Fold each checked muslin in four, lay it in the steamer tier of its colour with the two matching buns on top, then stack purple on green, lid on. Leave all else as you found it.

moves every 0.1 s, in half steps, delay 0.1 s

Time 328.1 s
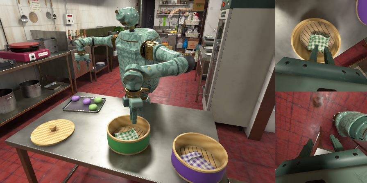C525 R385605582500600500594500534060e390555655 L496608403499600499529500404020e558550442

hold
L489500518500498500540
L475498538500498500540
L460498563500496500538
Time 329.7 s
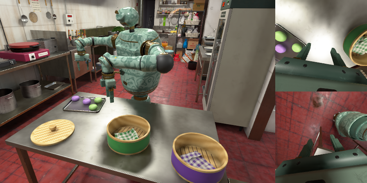C525 R385605582500600500594500534060e390555655 L458608460500600500541500409067e523548435

L442498588501494501500
L445500585501494501500
L445500585500494500500
L445498585500494500500
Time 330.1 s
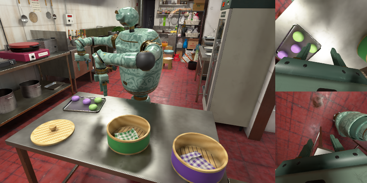C525 R385605582500600500594500534060e390555655 L445608479501600500545500411067e501546439

L448498582501496501500
L456498567501496501500
L468498548
L485498522
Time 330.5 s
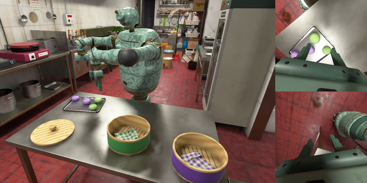C525 R385605582500600500594500534060e390555655 L435608496501600500548500412067e485544446

hold
L500500500
hold
L500502500
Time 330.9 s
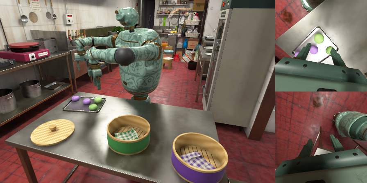C525 R385605582500600500594500534060e390555655 L433608497501600501548500412067e484544447

L499516501
L496538504499500501500
L491562508
L490576509
